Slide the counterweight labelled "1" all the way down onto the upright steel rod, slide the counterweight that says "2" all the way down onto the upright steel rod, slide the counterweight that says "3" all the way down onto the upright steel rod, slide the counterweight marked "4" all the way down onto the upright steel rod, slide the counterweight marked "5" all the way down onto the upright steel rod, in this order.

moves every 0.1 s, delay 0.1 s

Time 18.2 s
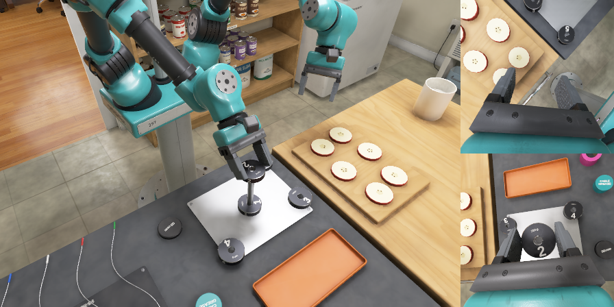C545 R512638375539574445419500442059 L558635439479584450408500539072

R500502500
R500504500
R500504501
R500504500
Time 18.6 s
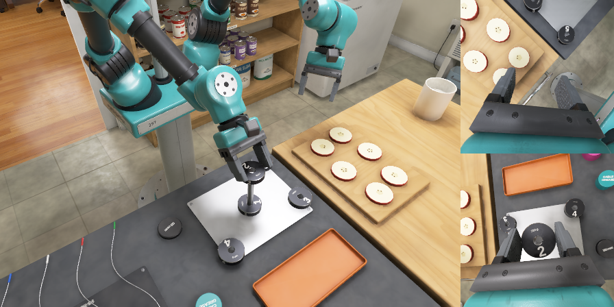C545 R512640375539575447419501442059 L558635439479584450408500539072

R500504500
R500505500
R500505500
R500503500
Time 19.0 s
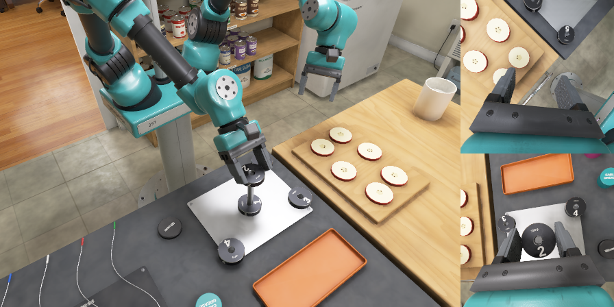C545 R512642375539575447419501442059 L558635439479584450408500539072

hold
R500500500
hold
hold
R500509500
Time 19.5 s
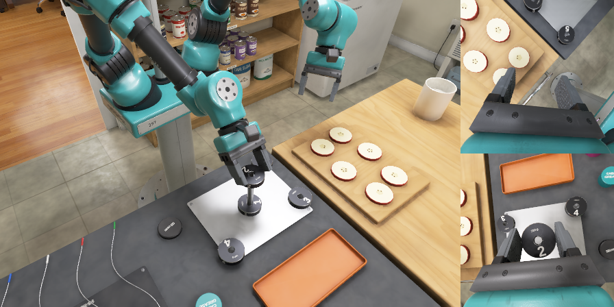C545 R512643375539575447419501442059 L558635439479584450408500539072

R500519500
R500528500
R500532500
R500535500
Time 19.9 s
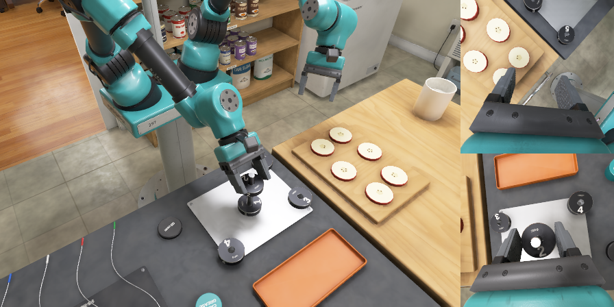C545 R512652375539575447418501442059 L558635439479584450408500539072

R500532500
R500524500
R500515500
R500507500
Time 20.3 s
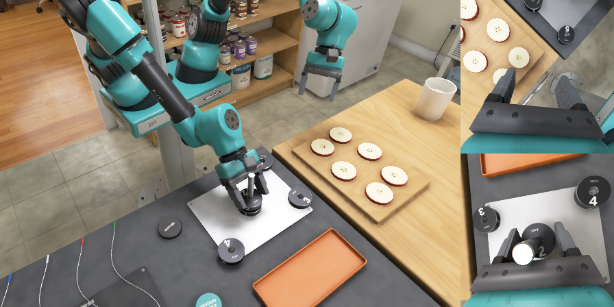C545 R512665375539575447419501442059 L558635439479584450408500539072

R500503500
hold
R500500500
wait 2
R500500500501500500513
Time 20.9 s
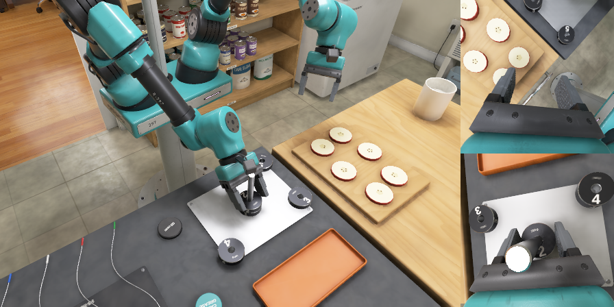C545 R512666375539575447419501442059 L558635439479584450408500539072

hold
hold
hold
hold
R498488503
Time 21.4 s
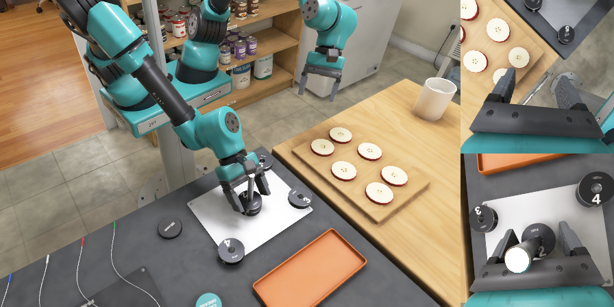C545 R512666375539576447419502442072 L558635439479584450408500539072

R496475508499499500500
R494462513
R495455515499500500500
R503452519498500499500
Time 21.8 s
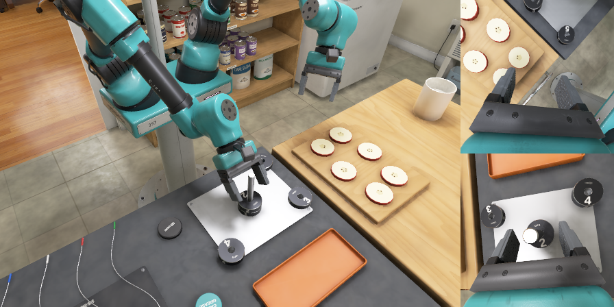C545 R510656378539575447419501441072 L558635439479584450408500539072

R513457520
R527473517499501500500
R539492513499500500500
R546511506499500500500
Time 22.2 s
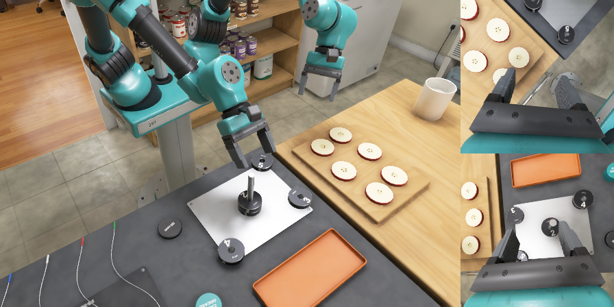C545 R516639386540574445419501442072 L558634439479584450408500539072

R545522499498500499500
R542532493
R535536487
R526535484
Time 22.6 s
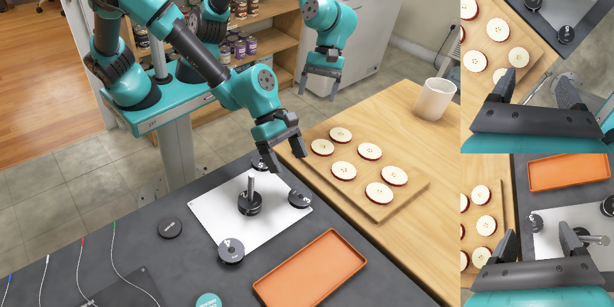C545 R535647386540573444419500441072 L558635439479584450408500539072

R517528485
R509517490
R503508495
hold
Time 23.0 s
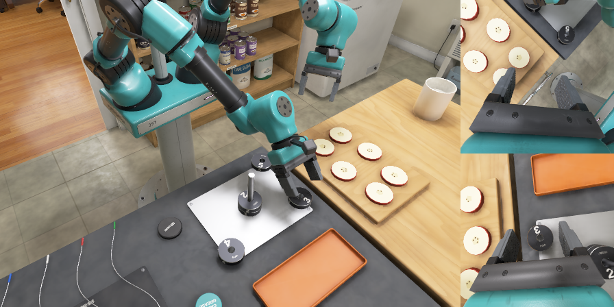C545 R543659380540573444419500441072 L558635439479584450408500539072

R500501499
hold
hold
hold
R500509500
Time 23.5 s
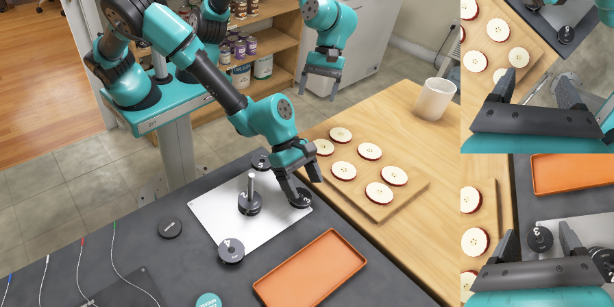C545 R544660379541572444419500441072 L558635439479584450408500539072

R501518500
R501521500
R500518500
R500512500
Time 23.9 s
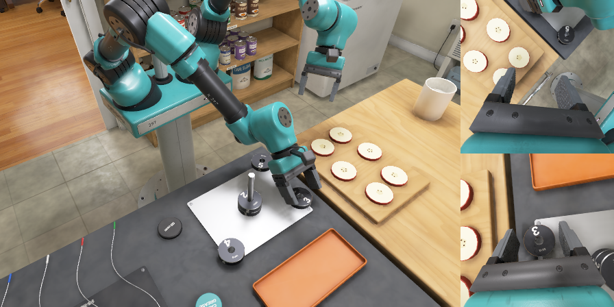C545 R544668379541572444419500441072 L558635439479584450408500539072

R500506500
R500502500
hold
hold
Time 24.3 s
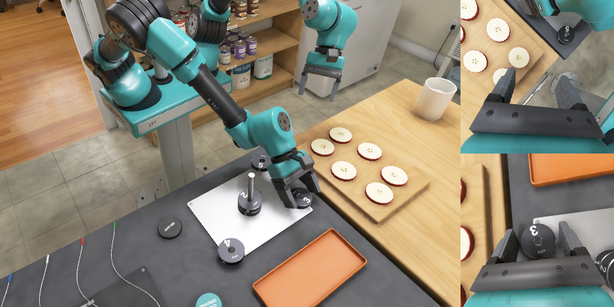C545 R544670379541572444419500441072 L558635439479584450408500539072

hold
R500500500500500500475
hold
hold
hold
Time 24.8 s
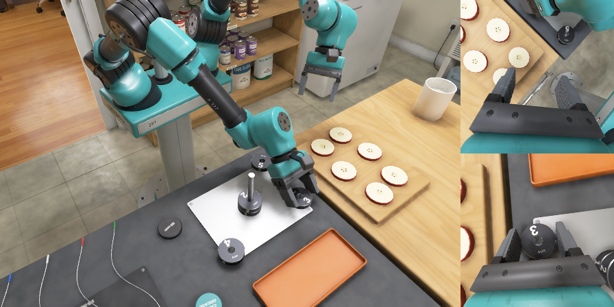C545 R544670379541572444419500441059 L558635439479584450408500539072

hold
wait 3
R498490500
R494479499
R487466498
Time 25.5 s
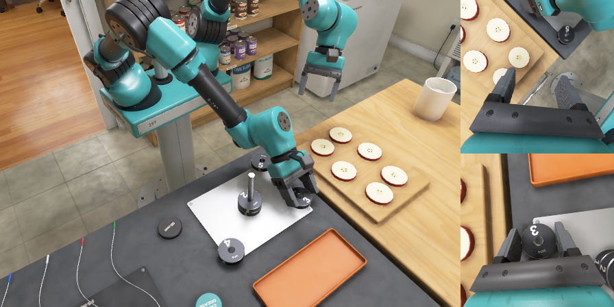C545 R543669379541572444419500441059 L558635439479584450408500539072

R481459497
R478456497
R475457496
R472459496500501500500
